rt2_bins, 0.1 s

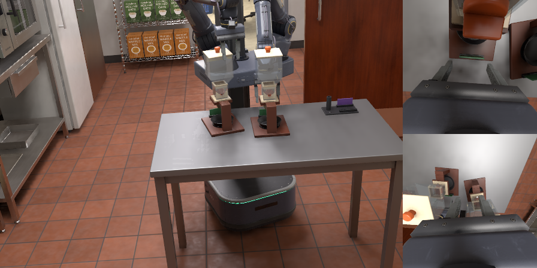R 514 -271 1156, 0 1 -100, -17 -99 -1, 44. L 417 -67 893, 23 -9 -97, -35 -94 0, 82. Base. Camera 2163 -929 1701, -86 26 -44, 33 94 -8

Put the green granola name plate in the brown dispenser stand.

0 128 128 128 128 128 128 154 118 141 129 128 128 128 64 128 128 128
